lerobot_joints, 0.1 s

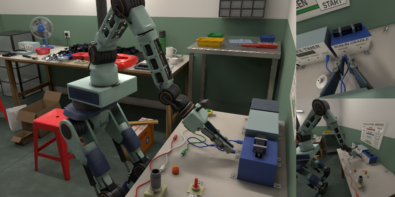R joints 28 47 18 117 -25 -31 -6, 651 -45 834, 77 16 -62, 20 -98 0, 12. Torso joints 329. Camera 906 -906 1359, -53 77 -36, 83 56 -2
{"j1.pos": 27.6, "j2.pos": 47.1, "j3.pos": 17.5, "j4.pos": 117.4, "j5.pos": -24.6, "j6.pos": -31.0, "j7.pos": -6.0, "grip.pos": 9, "t1.pos": 328.7}

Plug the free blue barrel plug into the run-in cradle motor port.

{"j1.pos": 26.8, "j2.pos": 47.1, "j3.pos": 17.4, "j4.pos": 116.5, "j5.pos": -23.7, "j6.pos": -29.9, "j7.pos": -5.8, "grip.pos": 0, "t1.pos": 328.7}
